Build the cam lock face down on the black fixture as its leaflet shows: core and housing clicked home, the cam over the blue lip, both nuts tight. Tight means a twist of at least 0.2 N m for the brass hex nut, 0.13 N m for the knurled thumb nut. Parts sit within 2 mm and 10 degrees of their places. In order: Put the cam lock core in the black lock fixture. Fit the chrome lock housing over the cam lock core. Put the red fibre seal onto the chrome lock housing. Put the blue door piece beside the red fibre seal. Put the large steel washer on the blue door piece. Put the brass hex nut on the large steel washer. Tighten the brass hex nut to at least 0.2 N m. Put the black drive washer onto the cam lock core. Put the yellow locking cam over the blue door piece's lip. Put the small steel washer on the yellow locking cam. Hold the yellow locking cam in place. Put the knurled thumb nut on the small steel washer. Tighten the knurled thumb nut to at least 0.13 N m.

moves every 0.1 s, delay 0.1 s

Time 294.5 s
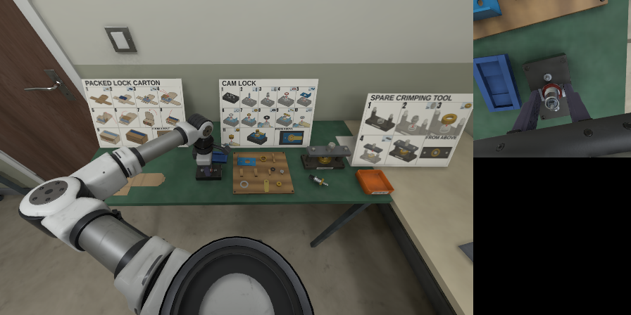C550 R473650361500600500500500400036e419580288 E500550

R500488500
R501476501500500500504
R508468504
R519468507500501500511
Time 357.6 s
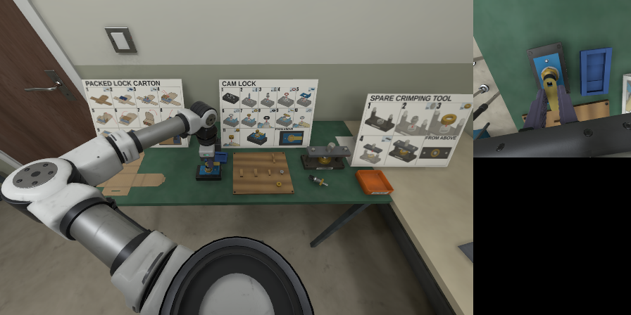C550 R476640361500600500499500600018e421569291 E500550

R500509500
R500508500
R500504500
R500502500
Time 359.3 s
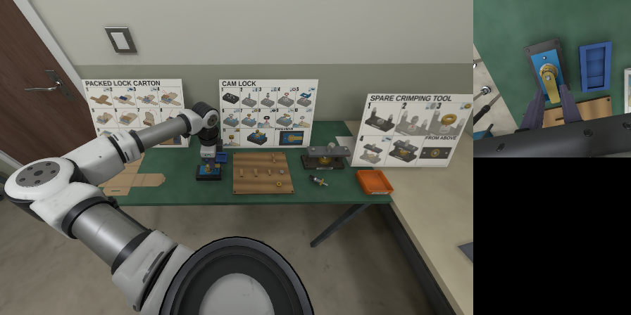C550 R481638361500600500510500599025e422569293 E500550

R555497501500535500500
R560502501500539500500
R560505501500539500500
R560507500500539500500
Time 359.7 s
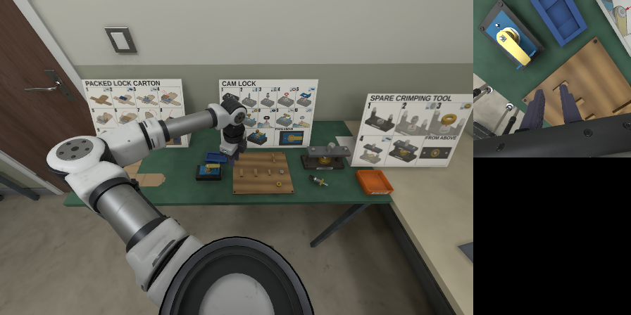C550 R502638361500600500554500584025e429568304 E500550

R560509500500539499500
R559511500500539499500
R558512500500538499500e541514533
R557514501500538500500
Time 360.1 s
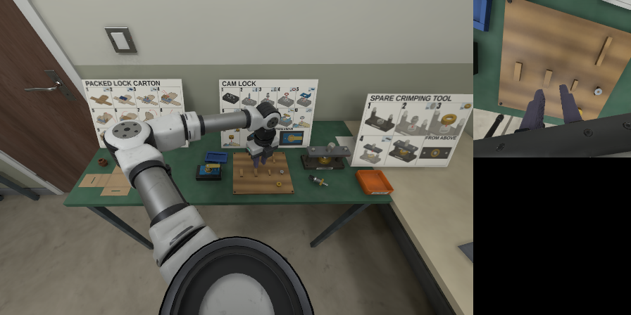C550 R530643361500600500594500535025e449573323 E500550

R552515501500532499500
R543515500501521499500
R528511500501511500500
R512505500
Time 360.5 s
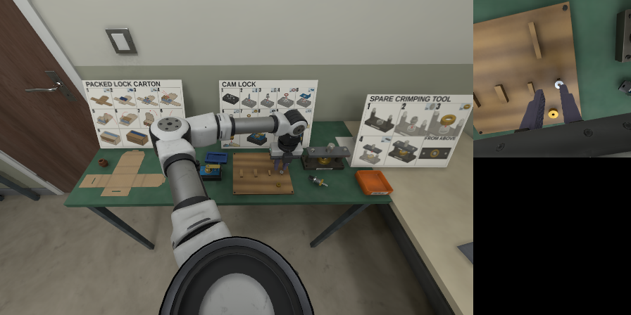C550 R548649361499600500600501501025e464577332 E500550

hold
hold
hold
R500505500
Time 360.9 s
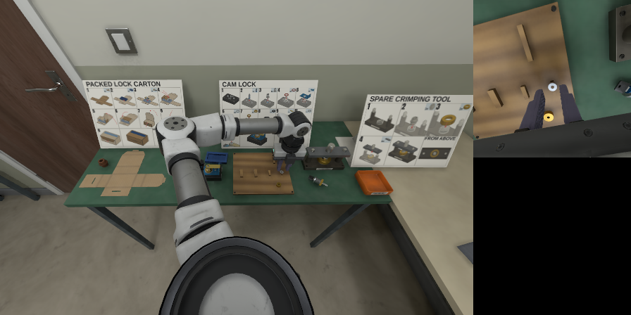C550 R549649361500600500600500500025e464578332 E500550

R500510500
R500511500
R500509500
R500507500
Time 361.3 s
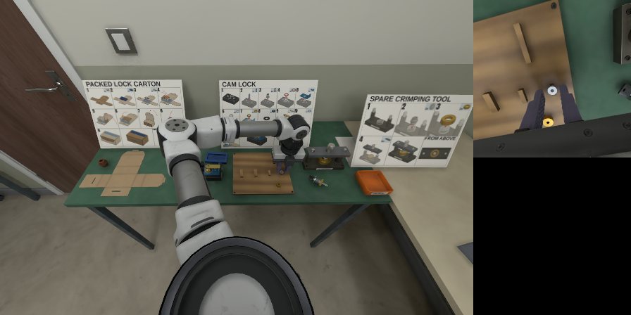C550 R549653361500600500600500501025e465580332 E500550

R500505500
hold
hold
R500500500500500500476
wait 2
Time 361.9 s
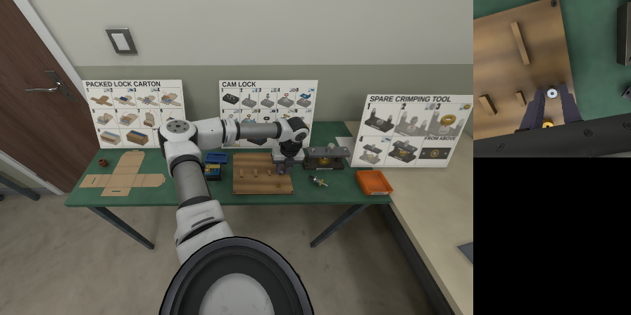C550 R549655361500600500600500501025e465580332 E500550

hold
hold
hold
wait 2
R493487500
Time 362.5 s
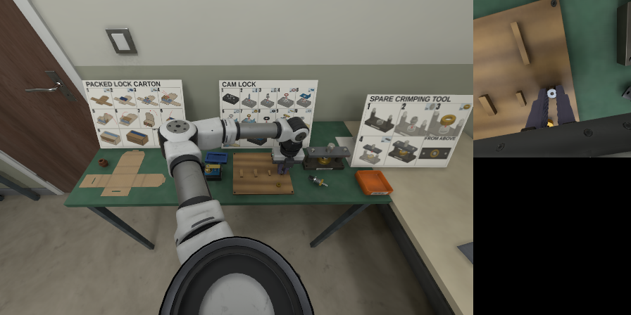C550 R549655361500600500600500501014e465580332 E500550

R483474500
R466471500
R451476499
R442481499
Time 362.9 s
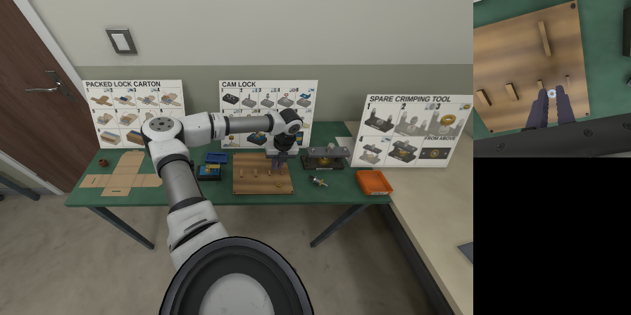C550 R536644361500600501600500501014e453574326 E500550

R439484499
R438487499499500500500e457495463
R437490500
R437493500
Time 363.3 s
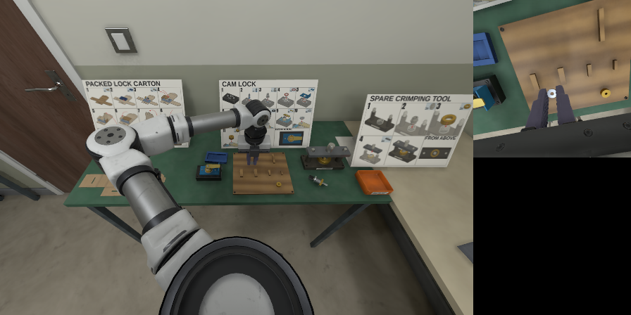C550 R513638361500600500600500501014e439570315 E500550

R437494500500500500500
R437496499
R439499499
R449504500
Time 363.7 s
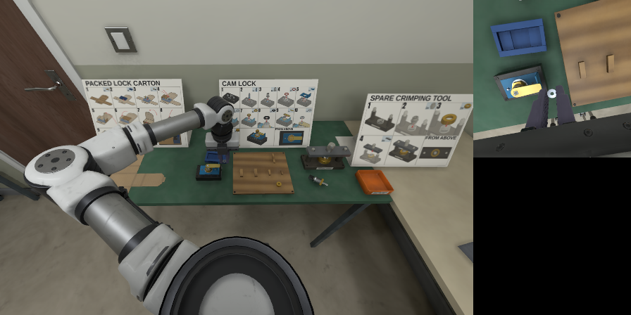C550 R486636361500600500600500500014e425569298 E500550

R461508500
R479510500
R493509500
R499506500
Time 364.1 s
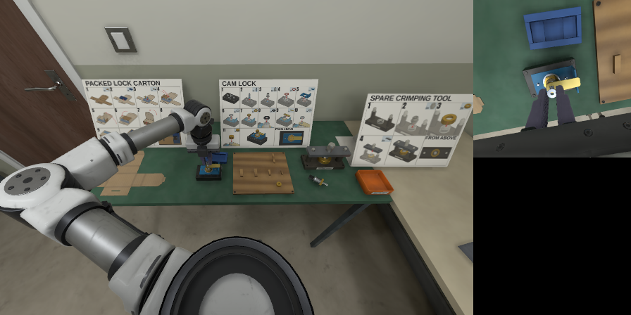C550 R473639361500600500600500500014e420570288 E500550

hold
hold
hold
R501502500
R501504500
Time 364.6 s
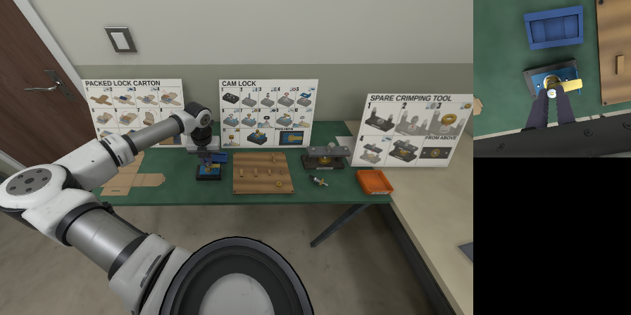C550 R472640361500600500600500500014e419570288 E500550

R500505500
R500504500
R500504500
R500504500
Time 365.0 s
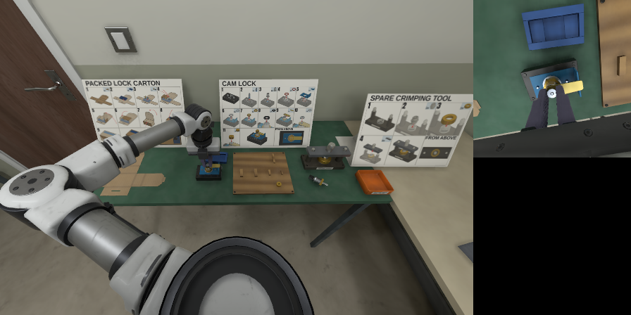C550 R472642361500600500600500501014e420571288 E500550

hold
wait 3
R500501500500500500510
R500501500500500500508
hold
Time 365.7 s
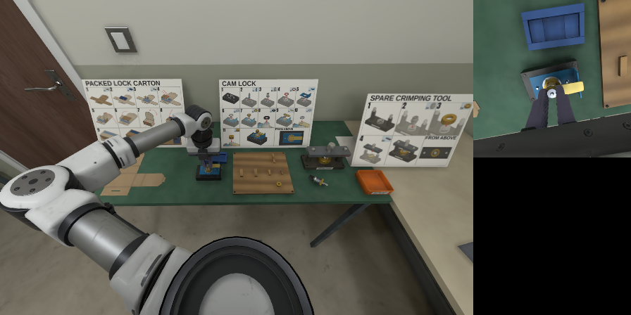C550 R472643361500600500600500500014e419572288 E500550

hold
R504495500500499500500
R510486498e501496502
R524482495500497500503
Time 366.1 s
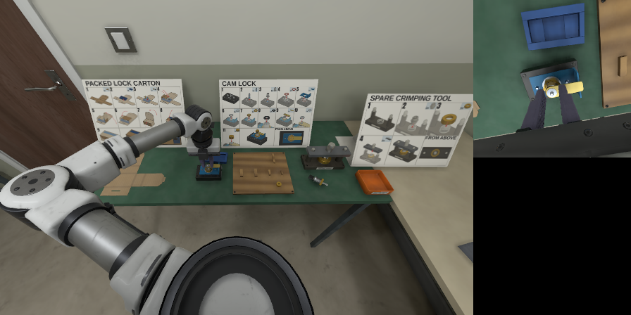C550 R474641361500600500600500501022e420571289 E500550

R542489492500495500500
R555497490500494500505
R558503488500494500500
R558506488500494500503
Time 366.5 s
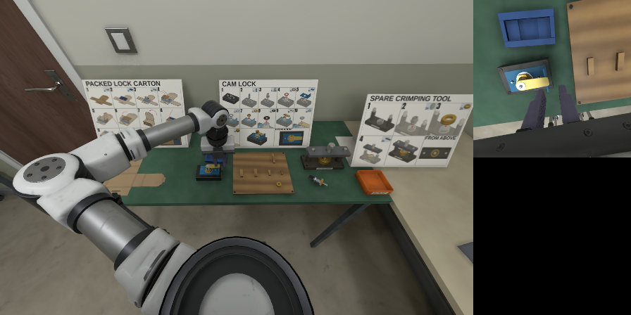C550 R492638357500600500600500508027e425569299 E500550

R559507488500494500500
R559509488499494500500
R558511488499493500500e534510537
R557513488500493500500e536513535
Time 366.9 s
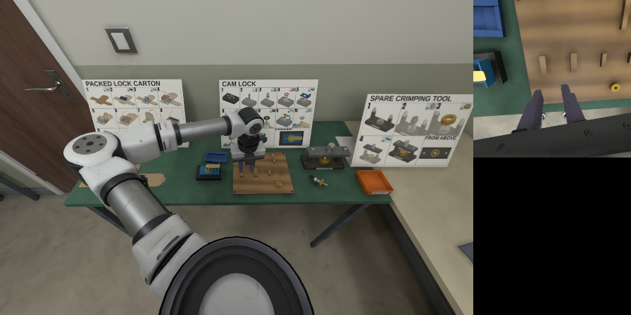C550 R517641352500600500598501517029e438571314 E500550

R556515488500494500500
R550516490500495499500
R540515492500497499500
R526512495501498500500
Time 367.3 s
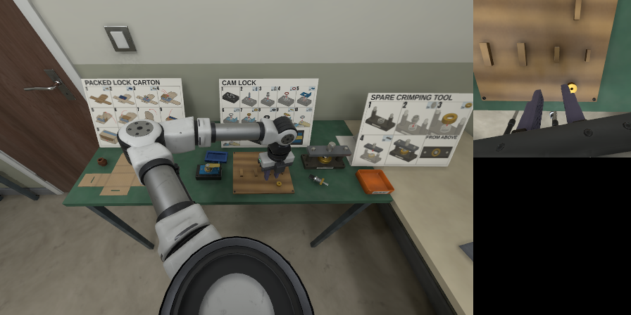C550 R537646347500600500597500525029e450574324 E500550

R512505498
R503501499
hold
hold
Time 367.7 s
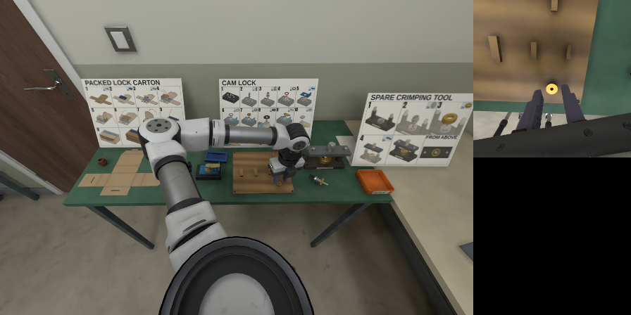C550 R544649346500600500596500527029e456576328 E500550

R500503500
R500506500
R500510500
R500512500
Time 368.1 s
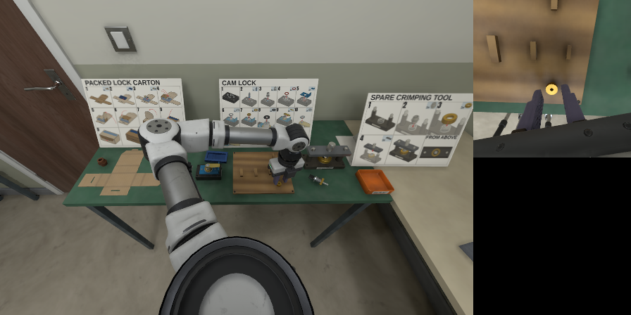C550 R544650346500600500596500527029e456577328 E500550

R500510500
R500506500
hold
R500501500
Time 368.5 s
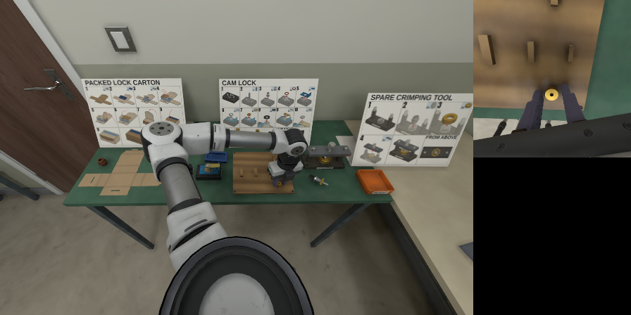C550 R544654346500600500596500527029e457578328 E500550

R500500500500500500471
hold
hold
hold
hold
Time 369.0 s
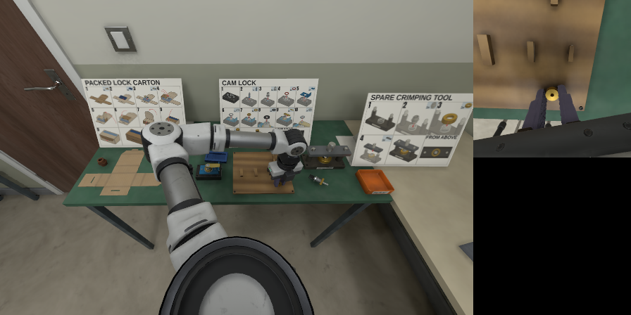C550 R544654346500600500596500527019e457579328 E500550

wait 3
R496486501500495500500
R489472502500488500500
R472468505500475500500
R456473509499464500500
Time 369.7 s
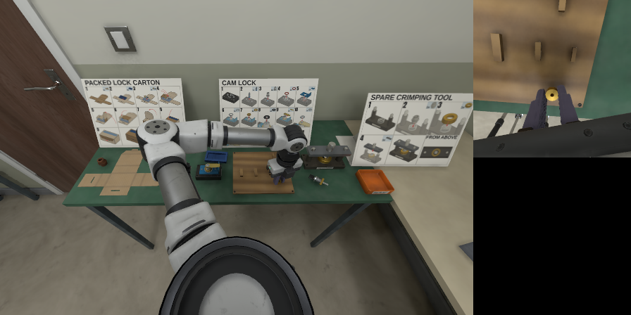C550 R540647346500600501592500538019e451574325 E500550

R445478512499458500500
R442483512500456500500e459492464
R441487512500456501500e462495463
R441489512500456501500
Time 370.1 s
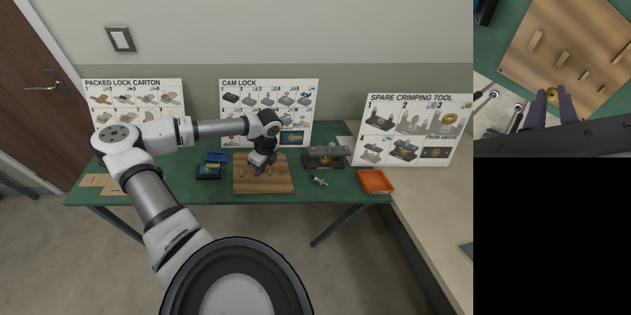C550 R517639351501600500553500585019e434571310 E500550

R440492512500456501500
R439493512500456500500
R440496513500457500500
R442499512500459501500
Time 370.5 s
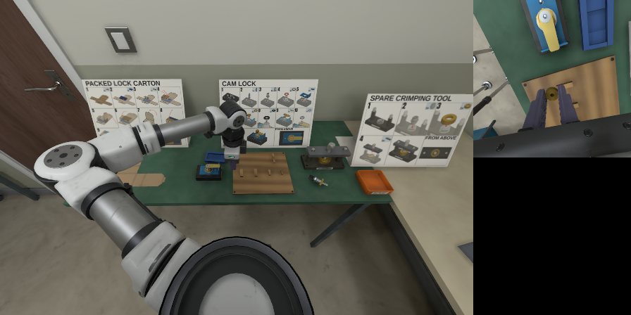C550 R495636356500600500499500600019e425568298 E500550

R451504510499470501500
R463508508500482500500
R479509505500492500500
R493508502
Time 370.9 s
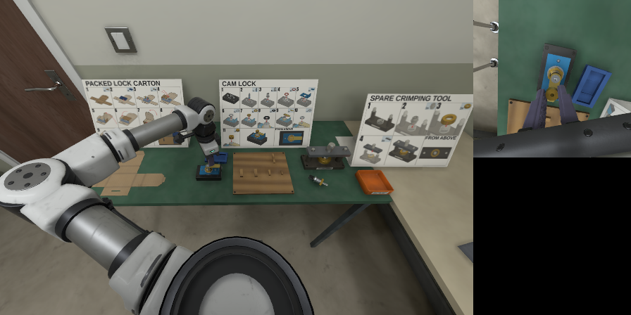C550 R473637361501600500454500589019e420569288 E500550

R500505500
R501503500
hold
hold
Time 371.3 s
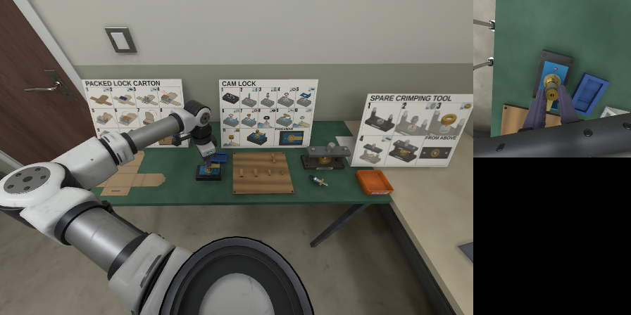C550 R473639361500600500453500589019e420569288 E500550

hold
R500501499
R500503499
R499504499500499500500
R500503500
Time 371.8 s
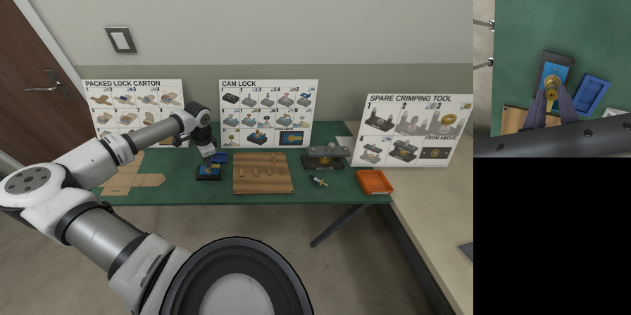C550 R472640361500600500454500589019e420569288 E500550

R500501500
hold
hold
R500501500500523500500
R500501500500547500500
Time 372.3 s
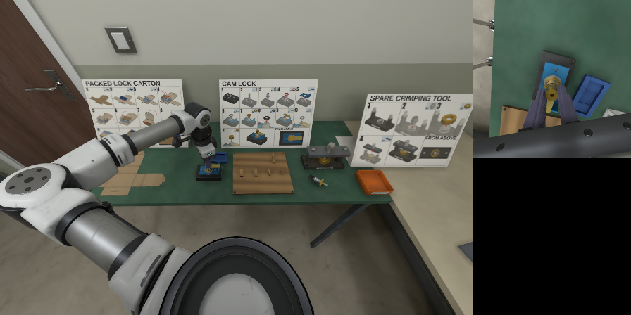C550 R472640361500600500464500593019e419570288 E500550

R500501500500558500500e499505499
R500501500500559499500
R500501500500560499500
R500501500500560500500
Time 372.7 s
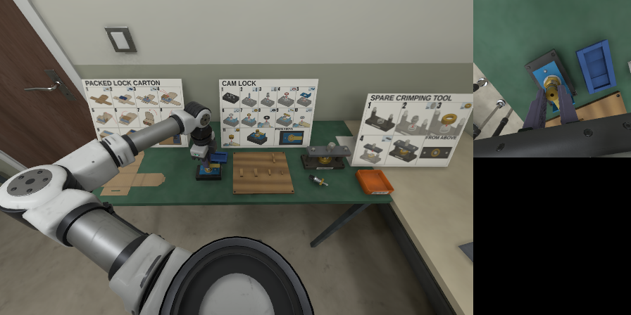C550 R472640361500600500536500593019e419571288 E500550

R500501500500559500500
R500501500500559499500
R500501500500559499500
R500501500500559499500
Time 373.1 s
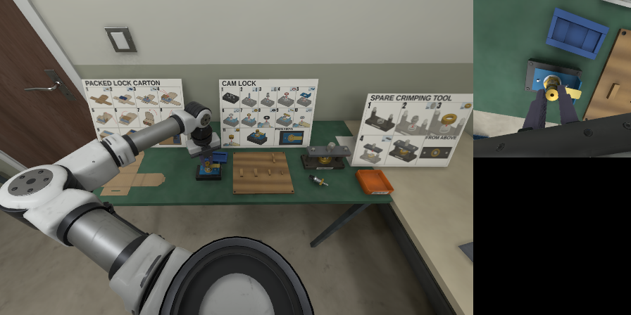C550 R472640361500600500594500533019e419571288 E500550

R500501500500559499500
R500501500500559499500
R500501500500558499500e499505499
R500501500500558499500
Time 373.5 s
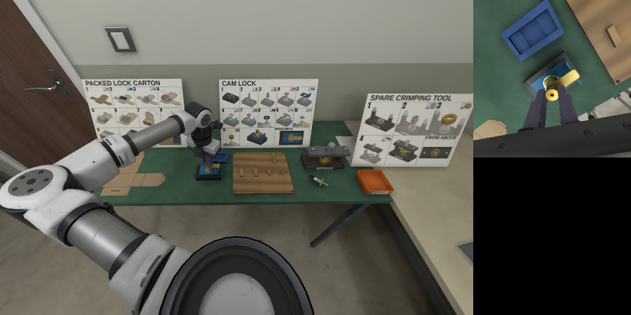C550 R472640361499600500587501450019e419571288 E500550

R500501500500559499500
R500501500499559499500
R500501500499559499500
R500501500500559499500
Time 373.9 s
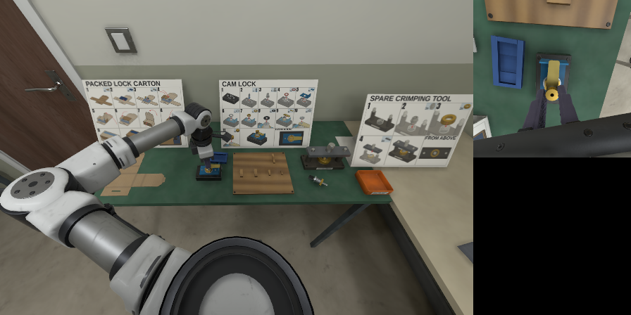C550 R472641361500600500508500400019e419573288 E500550

R500501500500559499500e500505500
R500501500500559500500
R500501500500559500500
R500501500500559500500
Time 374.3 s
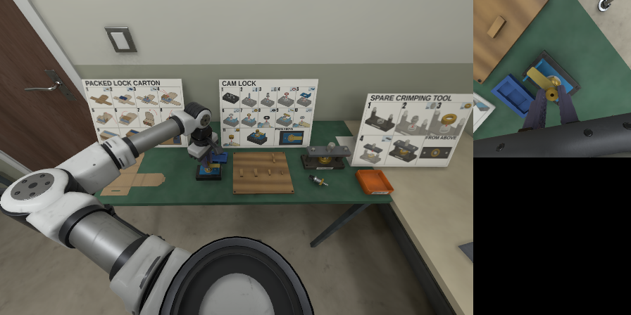C550 R473640361500600500438500422019e419573288 E500550

R500501500500559500500
R500501500500559500500
R500501500500559499500
R500501500500555499500
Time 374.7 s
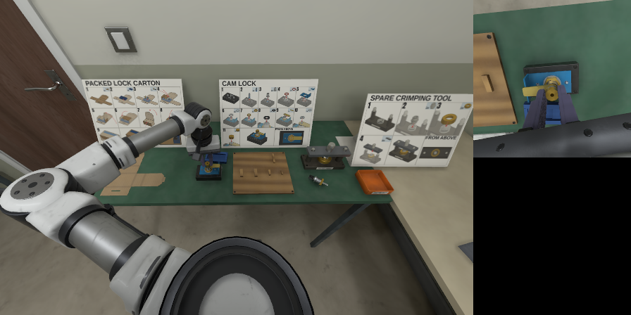C550 R472640361500600500400500496019e419573288 E500550

R500501500500535500500
hold
R500501500500502500500
hold
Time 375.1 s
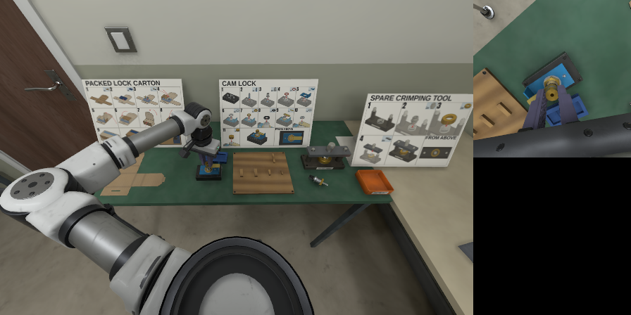C550 R472640361500600500407500537019e419573288 E500550

R500501500500500500510
R500501500500500500506
hold
hold
R500500500500495500500
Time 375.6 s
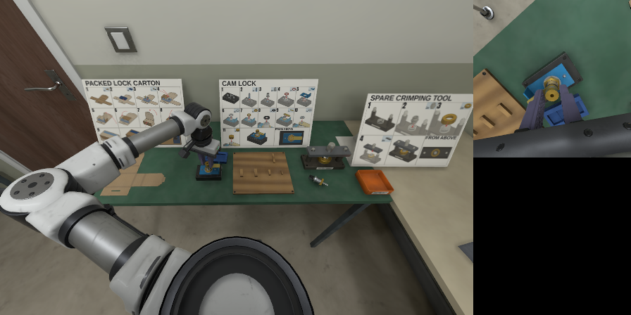C550 R472641361500600500407500538025e419573288 E500550

R500499500499476500500e501503502
R500500500499454500500
R501500500500443500500
R500500500500441500500
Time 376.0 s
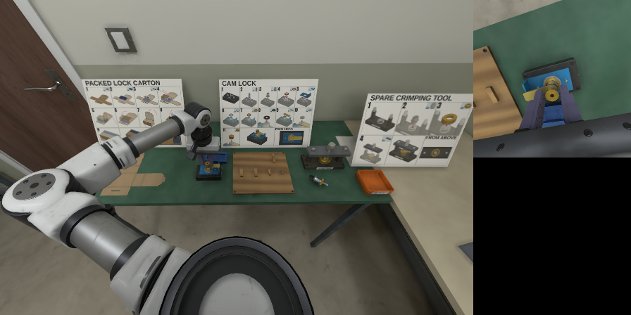C550 R473640361500600500401500483025e419573288 E500550

R500499500500441500500
R500500500500441501500e500500500
R500500500500442501500
R500500500500441500500
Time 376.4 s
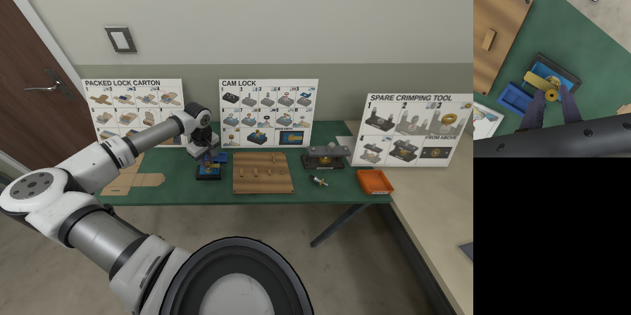C550 R472640361500600500448500415025e419573288 E500550

R500500500500441500500
R500500500500441500500e500500500
R500500501500441500500
R500500500500441500500
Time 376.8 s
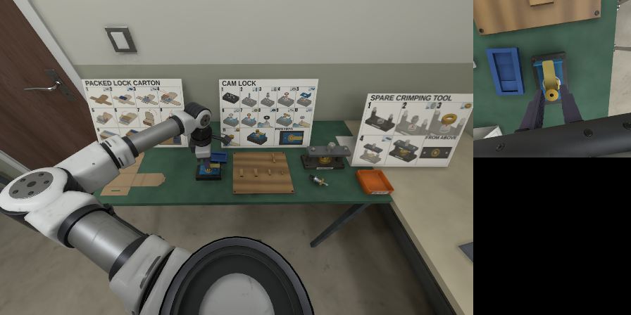C550 R472640361500600500521500402025e419572288 E500550

R500500500499441500500
R500500500499441500500e500500500
R500500500500442501500
R500500500500442501500
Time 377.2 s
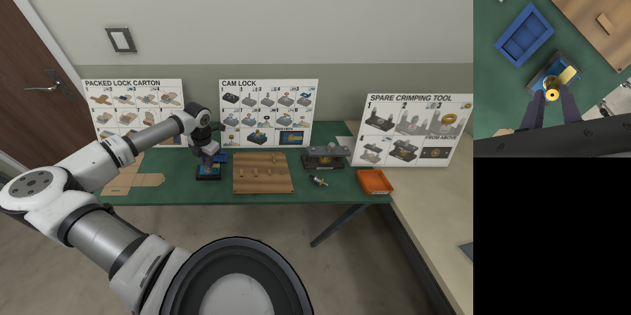C550 R472640361500600500592500461025e419571288 E500550

R500500500500441501500e499501499
R500500500500441500500
R500500500500441500500
R500501500500441500500
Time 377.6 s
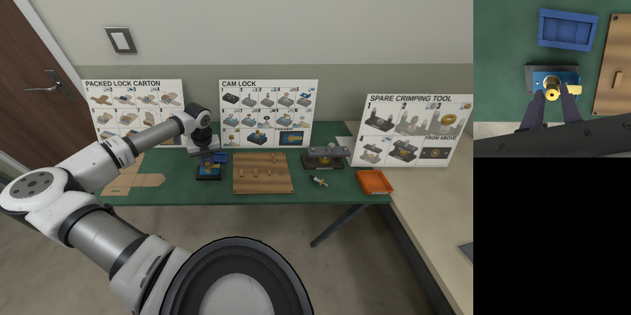C550 R472641361500600500590500545025e419572288 E500550

R500500500500441501500
R500500500499441501500
R500500500499441500500
R500500500500441500500e500502500
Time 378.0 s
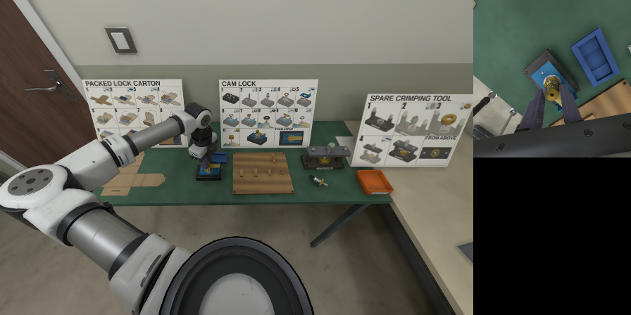C550 R472641361500600500535500594025e419571288 E500550

R500500500500441501500
R500500500500445501475
R500500500500465500500
hold
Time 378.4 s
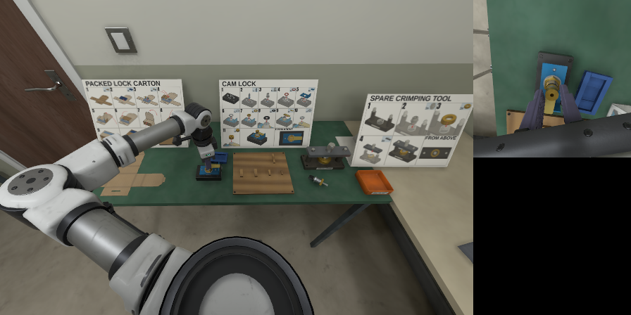C550 R472641361500600500457500590025e420571288 E500550

R500500500500498500500
hold
hold
R500500500500504500500
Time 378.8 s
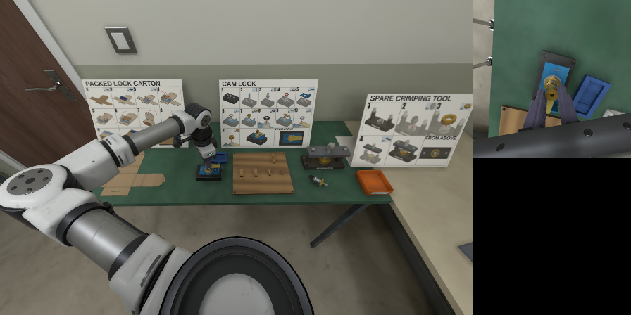C550 R472641361500600500452500588019e419570288 E500550

R500500500500524500500
R500500500500546500500
R500500500500557500500
R500500500500558499500
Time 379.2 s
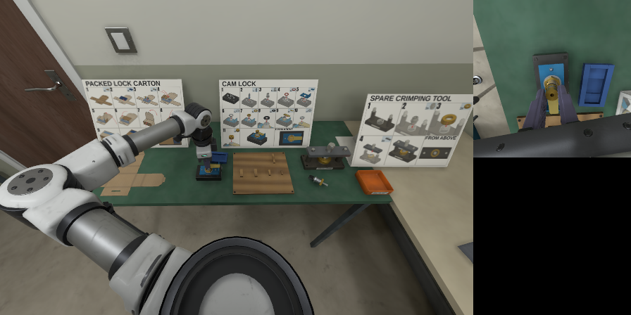C550 R472641361500600500495500600019e420570288 E500550

R500500500500558499500
R500500500500559499500e499506499
R500500500500559499500
R500500500500559499500
